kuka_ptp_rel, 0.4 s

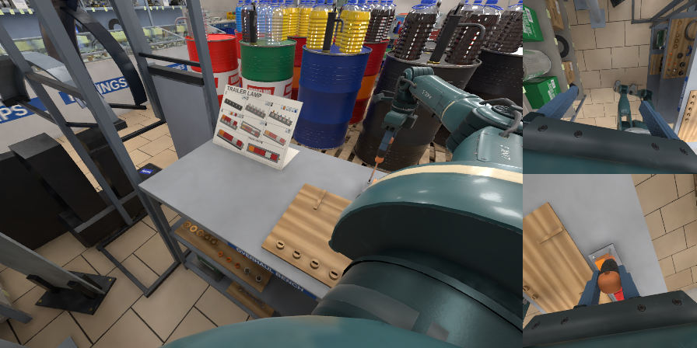R joints 39 87 -34 43 -96 92 -49, 278 -765 210, 0 0 -100, 7 -100 0, 31. L joints 144 61 -115 92 117 -112 31, 401 361 463, 0 -1 -100, 0 -100 1, 110. Torso joints 406. Base. Head -40 40. Camera 94 -55 583, 58 -49 -65, -64 -77 0

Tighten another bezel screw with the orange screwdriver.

R: PTP_REL {A1 -0.22, A2 0.13, A3 -0.13, A4 0.34, A5 0.19, A6 -0.04, A7 -44.38}
R: GRIP(21.4)
L: PTP_REL {A1 0.04, A2 0.06, A3 0.00, A4 0.05, A5 -0.01, A6 -0.02, A7 0.00}
